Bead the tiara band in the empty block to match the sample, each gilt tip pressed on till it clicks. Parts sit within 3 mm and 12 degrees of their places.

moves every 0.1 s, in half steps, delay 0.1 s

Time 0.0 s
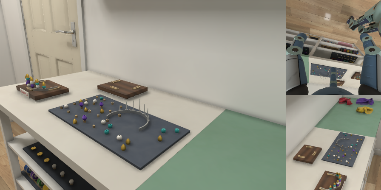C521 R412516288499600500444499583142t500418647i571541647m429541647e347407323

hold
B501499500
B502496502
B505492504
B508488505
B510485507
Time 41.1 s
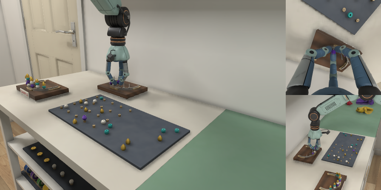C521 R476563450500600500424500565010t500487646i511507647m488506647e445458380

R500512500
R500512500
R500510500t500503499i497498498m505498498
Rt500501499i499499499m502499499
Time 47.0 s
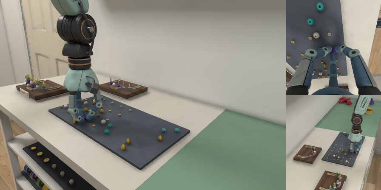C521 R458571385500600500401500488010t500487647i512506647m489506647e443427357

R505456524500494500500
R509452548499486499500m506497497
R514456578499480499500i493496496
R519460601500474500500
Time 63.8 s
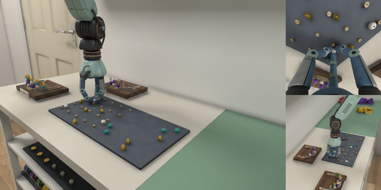C521 R457572423500600500418500557010t500488647i512507647m488507648e439440372

hold
Rt500505498i494497497
hold
hold
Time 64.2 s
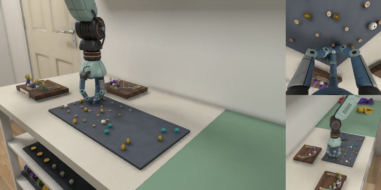C521 R457573423500600500418500557009t500488646i511506646m489506646e439441372

R500488500
R501474501
R510456510500498500500
R520446522500494500500
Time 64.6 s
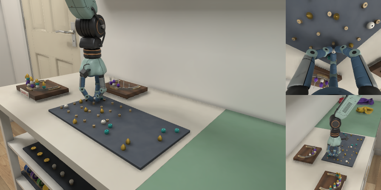C521 R457570423500600500418500557009t500488646i511506646m489506647e439439371

R541444544500488500500
R558450564500482500500
R569462575500478500500
R571476576500478500500
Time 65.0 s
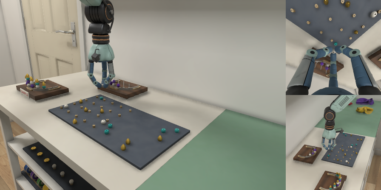C521 R466558432500600500413500550009t500488646i511506646m489506647e441439370

R562488568500480500500
R551498554500484500500
R535510536501490499500
R520516522
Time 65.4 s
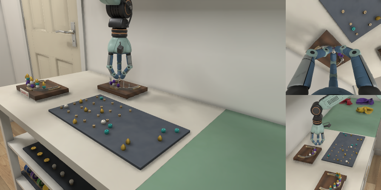C521 R479555446499600499407500536009t500488646i511506646m489506647e446452376

R509510511501498499500
R503504503
hold
hold
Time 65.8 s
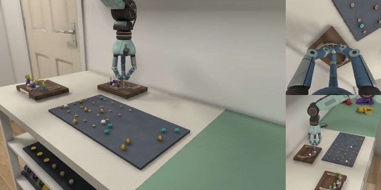C521 R482557450500600500406500534009t500488646i511506646m489506647e448457378

hold
R500502500
R500506500
R500508500
R500510500
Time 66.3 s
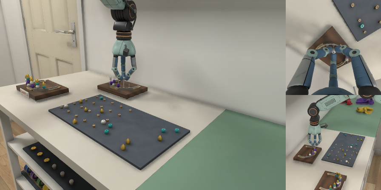C521 R482558449500600500406500534009t500488646i511506646m489506647e448457378

R500512500
R500512500
R500512500
R500512500
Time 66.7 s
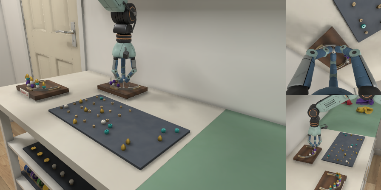C521 R482560449500600500406500534009t500488646i511506646m489506647e448459379

R500510500
R500510500
R500512500
R500512500
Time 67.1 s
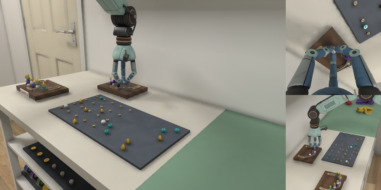C521 R482563449500600500406500534009t500488646i511506646m489506647e448460379

R500512500
R500510500t500504498i496498498m506497497
R500506500t500501499i499499499m502499499
Rt500499500i501501500m499501500
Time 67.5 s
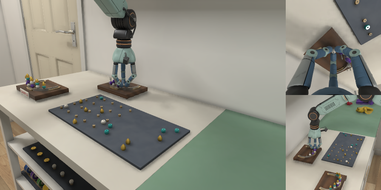C521 R482565449500600500406500534009t500488646i511506646m489506647e448461380

Rt500497500i503502500m497502500
Rt500496500i503502500m496502500
hold
Rt500497500m498501500
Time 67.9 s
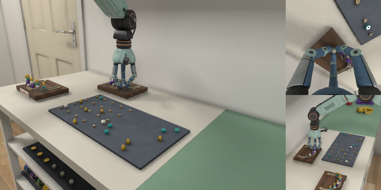C521 R482565449500600500406500534015t500485646i514508646m486508647e448461380

hold
hold
Rt500499500
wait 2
R499486499
R500468497t500498500i502501500m499501500
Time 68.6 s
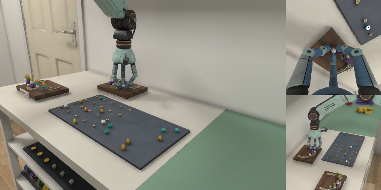C521 R482565449500600500406500534020t500482646i515509646m484509647e448461380

R500454492
R500452480
R498464448500504500500
R495482415500506500500
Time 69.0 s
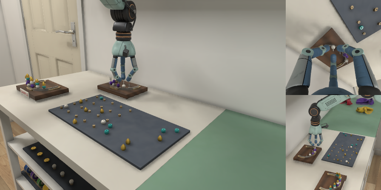C521 R482557447500600500406500534023t500480646i517510646m483510647e448454377

R495494395499506501500
R493500388499506501500
R495504384499508501500
R495506384499508499500
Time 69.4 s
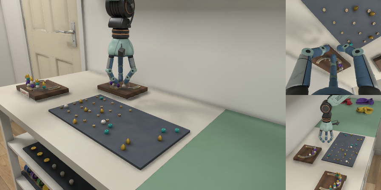C521 R481555426500600501408500539023t500480646i517510646m483510647e447438366

R495510381499508499500
R495512381497508500500
R495516387499506501500
R495520395499506501500
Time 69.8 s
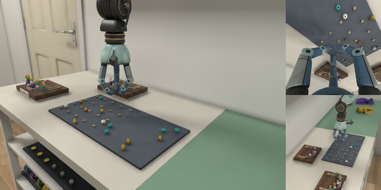C521 R480556400500600501410500544023t500480646i517510646m483510647e447427354

R495522412497506500500
R496524432497504500500
R498526453
R499524475
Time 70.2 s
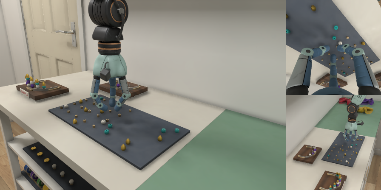C521 R478561381500600500412500548023t500480646i517510646m483510647e449423347

R500514489
R501504499500502500500
R500500500
hold
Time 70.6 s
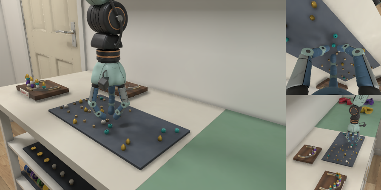C521 R478564377500600500413500549023t500480646i517510646m483510647e450424348

R500502500
R500512503
R500522503
R499526501
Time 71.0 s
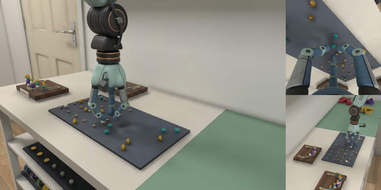C521 R478566378500600500413500549023t500480646i517510646m483510647e451425348

R499526501
R499522501
R501518501
R501512501
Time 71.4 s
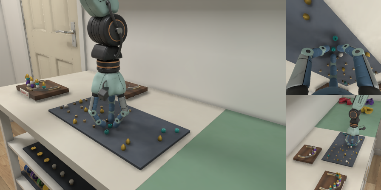C521 R478571378500600500413500549023t500480646i517510646m483510647e453429351

R500508500
hold
Rt500504500i497498500m504497500
hold
Rt500504500i497498500
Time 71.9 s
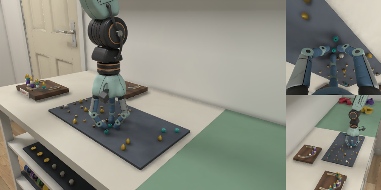C521 R478572378500600500413500549022t500481646i517509646m484510646e454430352

Rt500501500i499500500m501499500
Rt500503499i496498499m504498498
hold
hold
Ri498499499
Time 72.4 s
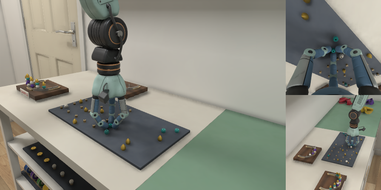C521 R478573378500600500413500549011t500486646i512507646m489506645e454430352

hold
hold
R500486500
R499470504
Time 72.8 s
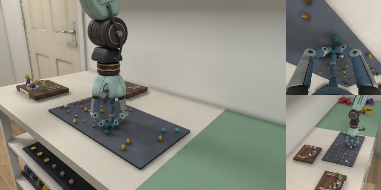C521 R478573378500600500413500549010t500486646i512507645m489506645e454430352

R495460523
R492454548
R490454577
R486460598
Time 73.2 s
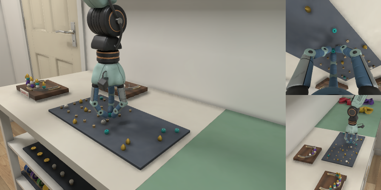C521 R477564383500600500413500549010t500486646i512506645m489506645e450425350

R484468612m502499500
R483472619
R484476621
R483482619t500502500
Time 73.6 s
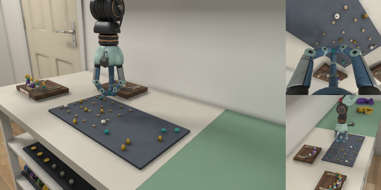C521 R474557407500600499413500549010t500486646i512506645m490506646e444428357

R483486622
R483488622m502498499
R483492622t500502499m503498498
R484496621i498499500
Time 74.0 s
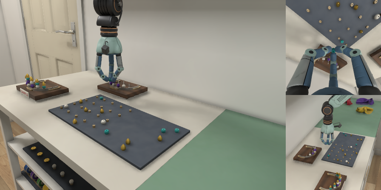C521 R470553433500600499413500549010t500486646i512507645m490506646e442439369

R484502621
R485510613t500502499
R489520595m502499499
R490528574
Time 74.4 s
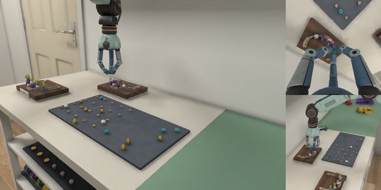C521 R467553459500600499413501549009t500487646i512507646m490506645e440459383

R495532543
R499532516
R501520504
R501506501
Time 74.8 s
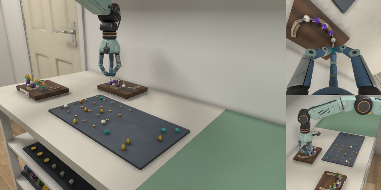C521 R465560469500600499413500549009t500487646i512507646m490506645e439477389

hold
hold
R500502500
R500504500
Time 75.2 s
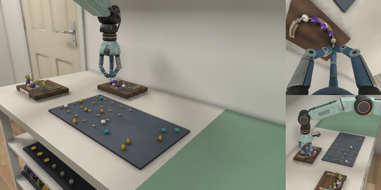C521 R465561469500600500413500549009t500487646i512507646m490506645e439477389

R500506500
R500508500
R500510500i497498498
R500510500
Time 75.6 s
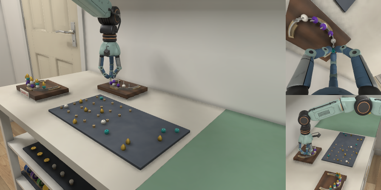C521 R465562469500600500413500549009t500487646i512507646m490506645e439478389

R500510500
R500510500
R500510500
R501508501
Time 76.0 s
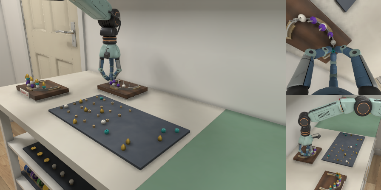C521 R465564469500600500413500549009t500487646i511506646m490506645e439479389

R500506500t500501500i499500500m501499500
R500504500t500499500i499500500m501500500
Rt500498500i502501500m498501500
Rt500497500i502501500
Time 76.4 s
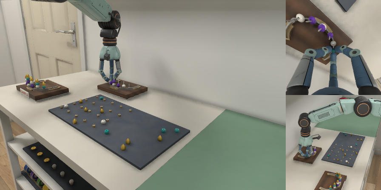C521 R465566469500600500413500549010t500486646i512507646m490506646e439480389

Rm498501500
Ri502501500m497502500
Rt500499500
Ri502501501m497501501
Rm498501501
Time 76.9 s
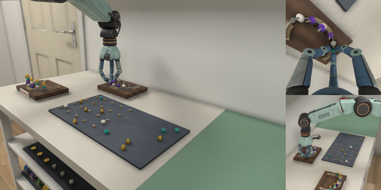C521 R465566469500600500413500549017t500483646i514508646m486508646e439480389

hold
Rt500499500
R500490500
R500476500
R500460494t500498500i502501500m498501500
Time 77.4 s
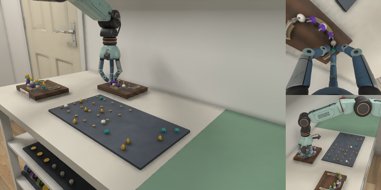C521 R465564469500600500413500549019t500482646i515509647m485509646e439480389

R501450484
R505450460500498500500
R510464426
R512478401
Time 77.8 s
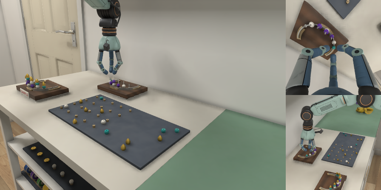C521 R466554460500600500412500548023t500480646i517510647m483510646e440459383

R512486387
R512494381499498501500
R515500381
R515504378497498500500
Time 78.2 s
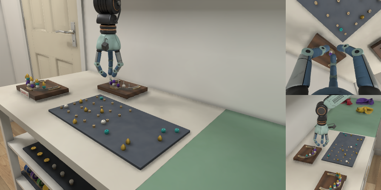C521 R469552438500600501412499547023t500480646i517510647m483510646e441442373

R513506380497498500500
R515508381497498500500
R515510381497498500500
R513514382
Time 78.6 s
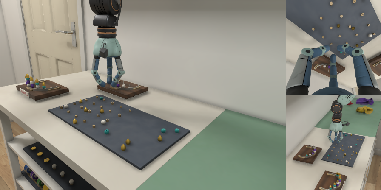C521 R472553412500600501411500546023t500480646i517510647m483510646e442429359

R513516382497498500500
R513518385
R513522388
R512524401499498499500
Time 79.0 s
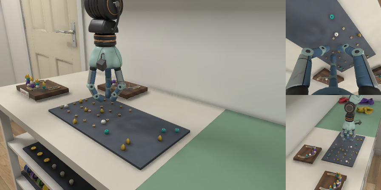C521 R475557386500600500411500545023t500480646i517510647m483510646e445422349

R510526421
R506526442
R505526463
R504520482
